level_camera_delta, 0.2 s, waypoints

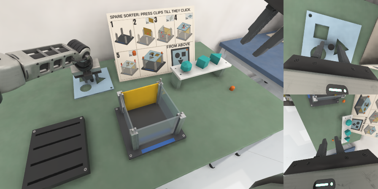R 229 134 259, 2 94 34, -44 -30 85, 25. L -245 437 497, -14 92 37, 93 0 36, 42. Base. Head -14 48. Camera 461, 0 74 67, 100 0 0

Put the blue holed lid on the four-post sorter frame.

R500500500500500500500 L500500500500500500458 B500500500
